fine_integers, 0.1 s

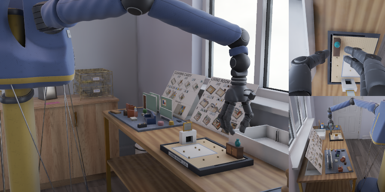R 805 -692 141, -4 -3 -100, -98 -20 4, 39, tips 0 -31 176, 15 30 178, -15 31 178. Base. Camera 196 -1858 508, 19 96 -18, 98 -20 -2
80500,-69241,14121,24042,-19531,-220,3883,0,-3080,17647,1517,2962,17774,-1517,3144,17804,0,0,0

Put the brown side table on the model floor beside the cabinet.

78546,-64039,16049,24020,-19494,-310,3999,0,-3141,17642,1517,3077,17817,-1517,3154,17782,3,0,-2
